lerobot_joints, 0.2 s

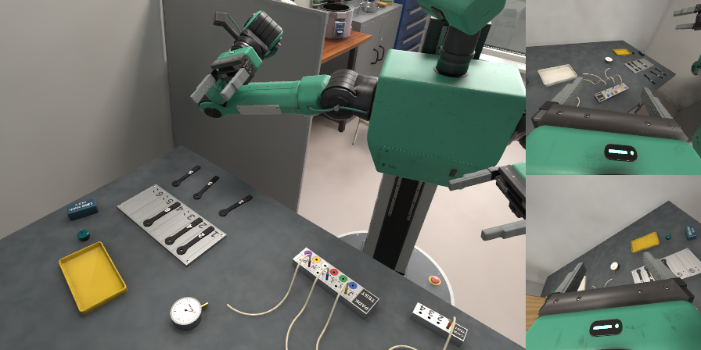R joints -6 75 65 141 -110 96 68, 394 -480 357, 89 -22 -39, -38 -84 -39, 110. L joints 48 37 -25 140 -107 66 18, 450 56 261, 40 -87 -29, -90 -44 5, 110. Torso joints 532. Base. Camera 1040 -118 721, -73 -28 -62, -36 93 0
{"right_j1.pos": -6.5, "right_j2.pos": 74.9, "right_j3.pos": 65.1, "right_j4.pos": 141.2, "right_j5.pos": -109.6, "right_j6.pos": 95.9, "right_j7.pos": 67.7, "right_grip.pos": 100, "left_j1.pos": 48.3, "left_j2.pos": 37.3, "left_j3.pos": -24.7, "left_j4.pos": 140.1, "left_j5.pos": -107.1, "left_j6.pos": 66.4, "left_j7.pos": 18.2, "left_grip.pos": 100, "t1.pos": 531.5, "forward.pos": 0.0, "left.pos": 0.0, "turn_left.pos": 0.0}

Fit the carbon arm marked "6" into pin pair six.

{"right_j1.pos": -6.6, "right_j2.pos": 74.9, "right_j3.pos": 64.8, "right_j4.pos": 141.0, "right_j5.pos": -109.8, "right_j6.pos": 95.6, "right_j7.pos": 67.6, "right_grip.pos": 100, "left_j1.pos": 48.4, "left_j2.pos": 37.2, "left_j3.pos": -24.9, "left_j4.pos": 139.8, "left_j5.pos": -107.3, "left_j6.pos": 66.4, "left_j7.pos": 18.0, "left_grip.pos": 100, "t1.pos": 531.5, "forward.pos": -35.0, "left.pos": 35.7, "turn_left.pos": 0.4}
